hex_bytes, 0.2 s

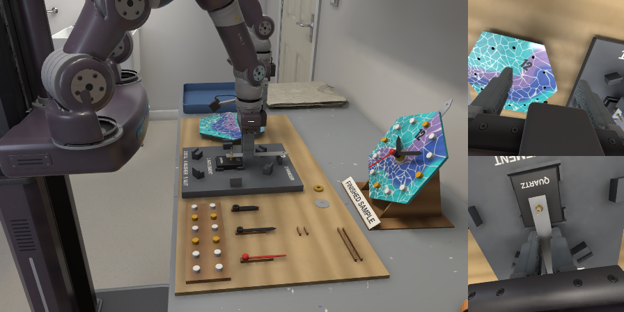R 38 461 923, -1 100 0, -11 0 99, 19. L 79 390 1147, 0 100 0, 12 0 -99, 94. Base. Camera 530, 0 46 89, 100 0 0

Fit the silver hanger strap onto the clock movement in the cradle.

8037FD85C7E6801800FF7800800800800800800000800800800
